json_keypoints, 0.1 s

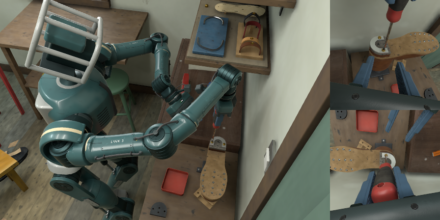R 548 -56 364, -5 -2 -100, -6 100 -2, 33. L 479 -11 281, 67 -47 -57, -56 -83 1, 41. Base. Camera 367 -731 1186, -1 65 -76, 100 2 0
{"right": {"points": [553.8, -53.3, 483.8, 549.6, -81.9, 364.4, 546.6, -29.4, 363.5]}, "left": {"points": [397.7, 44.9, 350.0, 461.3, -36.3, 281.5, 495.9, 14.3, 281.1]}, "base": [0.0, 0.0, 0.000]}

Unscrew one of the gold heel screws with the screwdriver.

{"right": {"points": [554.5, -52.6, 481.8, 550.8, -65.4, 362.1, 547.4, -45.7, 361.8]}, "left": {"points": [398.0, 44.9, 350.1, 461.6, -36.2, 281.5, 496.2, 14.4, 281.1]}}
